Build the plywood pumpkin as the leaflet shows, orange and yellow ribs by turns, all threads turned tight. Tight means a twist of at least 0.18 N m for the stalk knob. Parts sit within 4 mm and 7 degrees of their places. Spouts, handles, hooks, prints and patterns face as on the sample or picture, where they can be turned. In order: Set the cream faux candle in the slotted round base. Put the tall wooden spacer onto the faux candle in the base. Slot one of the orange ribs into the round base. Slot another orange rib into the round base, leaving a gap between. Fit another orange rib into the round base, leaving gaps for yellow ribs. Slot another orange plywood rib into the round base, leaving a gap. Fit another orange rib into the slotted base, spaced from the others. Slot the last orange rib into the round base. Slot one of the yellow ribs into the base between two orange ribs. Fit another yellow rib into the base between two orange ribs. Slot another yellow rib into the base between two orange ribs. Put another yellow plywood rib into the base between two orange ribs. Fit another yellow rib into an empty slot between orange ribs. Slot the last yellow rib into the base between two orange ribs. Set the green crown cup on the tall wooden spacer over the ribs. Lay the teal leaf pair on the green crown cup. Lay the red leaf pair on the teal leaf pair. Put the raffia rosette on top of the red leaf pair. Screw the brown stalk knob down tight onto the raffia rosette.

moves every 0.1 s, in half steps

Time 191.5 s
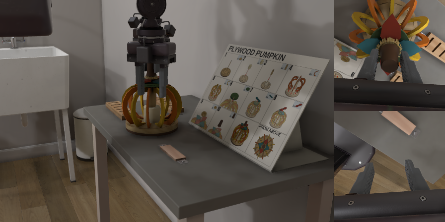C516 R490551472500600500590500457050e492455404 L487547536500600500420500560035e438431573

L497500500500398500500
L497500500500396500500
L497500500500396500500
L497498500499398499500
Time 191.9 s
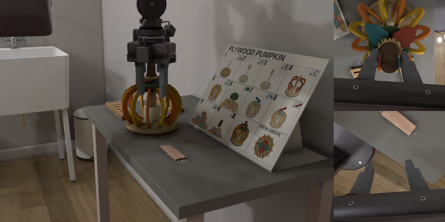C516 R490551472500600500590500457050e492455404 L487547536500600500403500477035e439437579

L497498500499398499500
L497500500500396500500e505526512
L497500500500396500500
L497498500500396500500
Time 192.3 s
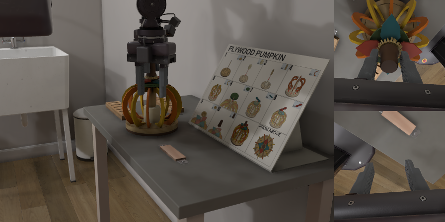C516 R490551472500600500590500457050e492455404 L487547536500600500448500415035e439443583

L497498500500398500500
L497500500500398500500
L497500500500396500500e505524507
L497498500500396500500
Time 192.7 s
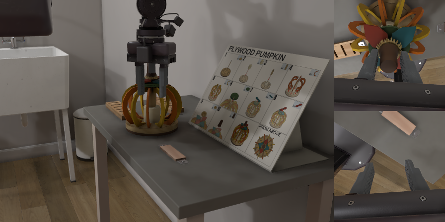C516 R490551472500600500590500457050e492455404 L487547536500600500523500403035e440449586

L497498500501396499500
L496500502500398500500e501508501
L496500502500398500500
L497498500500396500500e501496496
